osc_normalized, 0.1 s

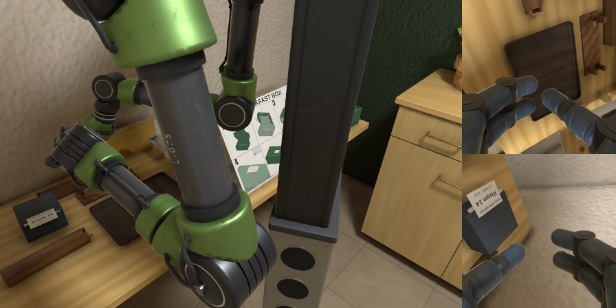R 563 -74 266, 66 56 -50, 38 32 87, 23, tips 0 -21 145, 12 20 146, -12 20 146. L 385 18 284, 25 -31 -92, 58 -71 40, 4, tips 0 11 145, 12 -10 146, -12 -10 147. Base. Camera -120 542 794, 24 -79 -56, -96 -29 0

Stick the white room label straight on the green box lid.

[-0.009, 0.044, -0.132, 0.001, 0.000, 0.005, 0.62, 0.000, 0.000, 0.000, 0.000, 0.000, 0.000, 0.000, 0.000, 0.000, 0.000, 0.000, 0.000, 0.000, 0.000, 0.000, 0.94, 0.000, 0.000, 0.000, 0.000, 0.000, 0.000, 0.000, 0.000, 0.000, 0.000, 0.000, 0.000]
